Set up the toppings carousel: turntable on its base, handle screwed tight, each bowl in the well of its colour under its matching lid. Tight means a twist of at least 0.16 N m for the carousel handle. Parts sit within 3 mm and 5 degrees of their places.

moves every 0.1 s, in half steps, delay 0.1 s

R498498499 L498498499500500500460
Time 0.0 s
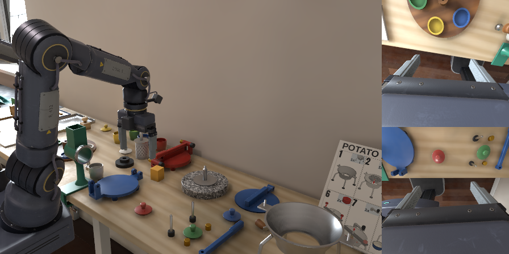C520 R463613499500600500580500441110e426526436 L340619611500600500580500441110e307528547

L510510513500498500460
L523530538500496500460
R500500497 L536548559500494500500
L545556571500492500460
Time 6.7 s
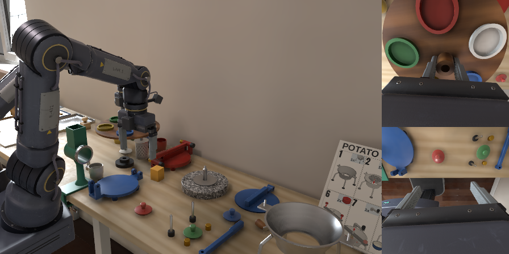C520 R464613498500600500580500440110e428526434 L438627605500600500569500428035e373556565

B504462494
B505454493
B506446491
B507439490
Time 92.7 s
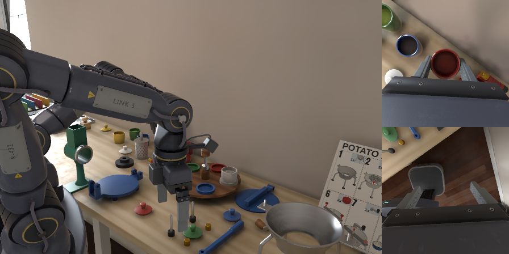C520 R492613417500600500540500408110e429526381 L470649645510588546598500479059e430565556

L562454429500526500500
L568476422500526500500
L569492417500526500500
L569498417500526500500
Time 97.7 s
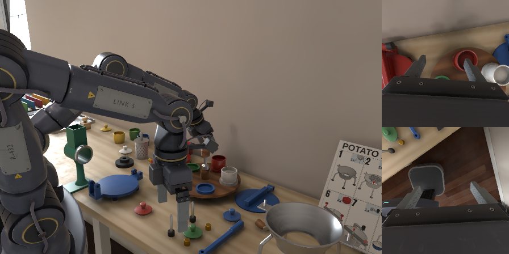C520 R492613417500600500540500408110e429526381 L518642589539588527557500418085e435553538

L419502581500490500500
L420502577500490500500
L420502577500488500500
L420502579500488500500
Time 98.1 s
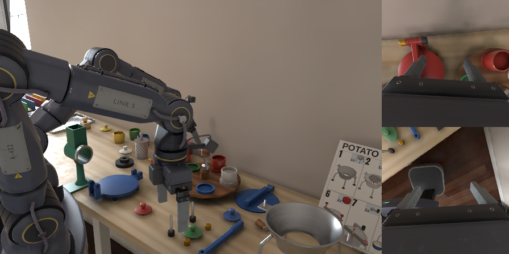C520 R492613417500600500540500408110e429526381 L503643604537588529562500422085e428551545

L420504579499490502500
L422504578500490500500
L422504578500488500500
L419504578500488500500
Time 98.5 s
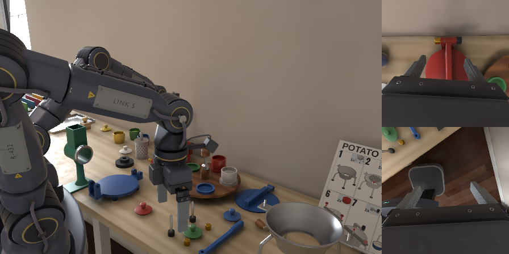C520 R492613417500600500540500408110e429526381 L486644621534588532569500427085e419552554

L422504578500490500500
L418504580500490500500
L423504576500490500500
L422506578503490500500
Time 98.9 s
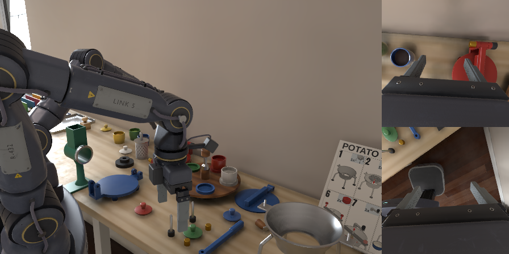C520 R492613417500600500540500408110e429526381 L469646638531589534574499433085e411555562

L421512575500490500500
L424516572500490500500
L444522555
L465526533500496500500
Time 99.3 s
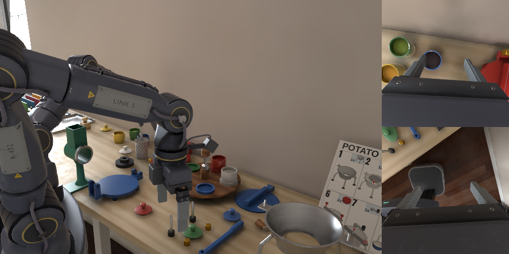C520 R492613417500600500540500408110e429526381 L450649657528589537579500439085e404564571

L482518516
hold
hold
hold
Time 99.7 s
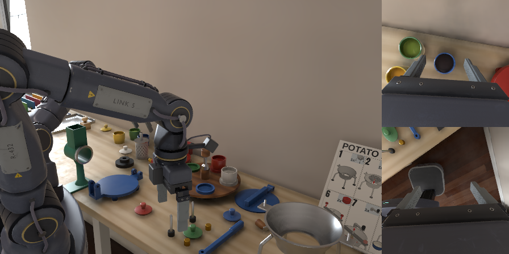C520 R492613417500600500540500408110e429526381 L447652660528589537580500440085e403567573

hold
hold
hold
L500496497
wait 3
L498522496
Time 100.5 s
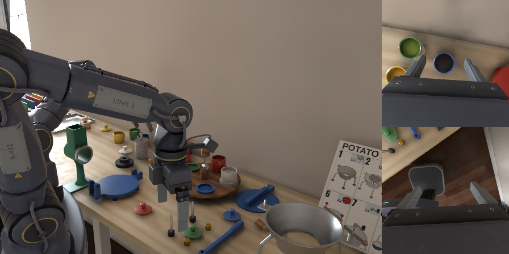C520 R492613417500600500540500408110e429526381 L447652660528589537580500440085e403567573

L498544496
L498554496
L498546499501500498469
L497538497
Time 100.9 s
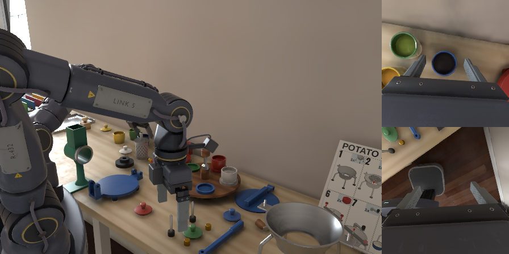C520 R492613417500600500540500408110e429526381 L447662660528589537580500440085e404572575

L497528497
hold
L498502499
hold
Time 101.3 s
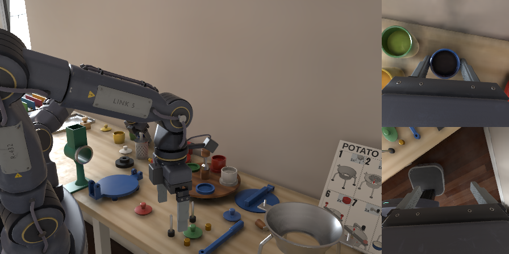C520 R492613417500600500540500408110e429526381 L447667659528588537580499440059e404574576

hold
hold
L498498499500500500493
L498498499500500500504
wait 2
L511466493
L526434485e522460474
L543412474e528448463
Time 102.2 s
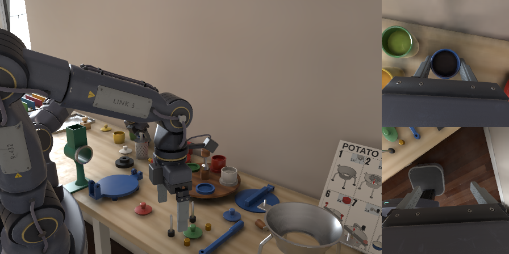C520 R492613417500600500540500408110e429526381 L448665659528589537580499440058e404573575

L553412461
L558414452
L557422441
L558432428
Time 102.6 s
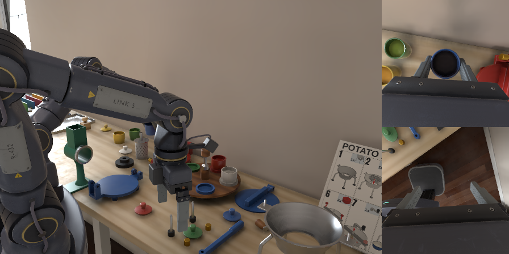C520 R492613417500600500540500408110e429526381 L460645650528588537580499440058e411558564

L555440419
L552450410
L547458406
L544464404
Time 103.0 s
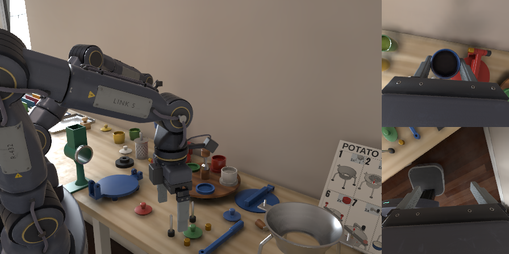C520 R492613417500600500540500408110e429526381 L471634635528588537580499440058e414549555

L545466400
L544468398
L542470400
L542472400500504500500
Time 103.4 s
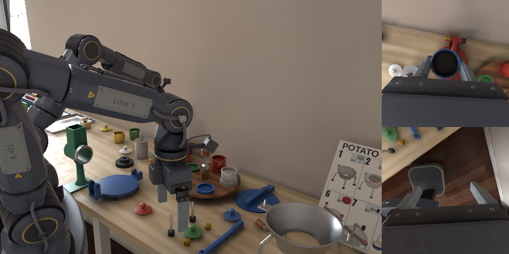C520 R492613417500600500540500408110e429526381 L481627614528588537580500440058e416540541

L542474400500510500500
L545474397500516500500
L543474395500520500500
L545478397500520500500
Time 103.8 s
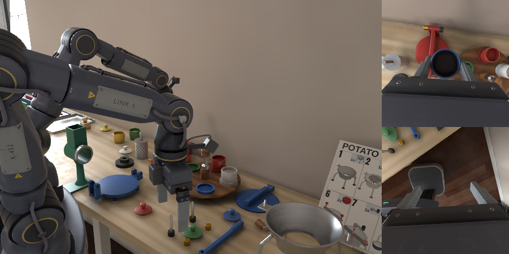C520 R492613417500600500540500408110e429526381 L492621590531588535575500434058e416533528

L546478395500522500500
L545480397500522500500
L545478394500524500500
L544484398500524500500
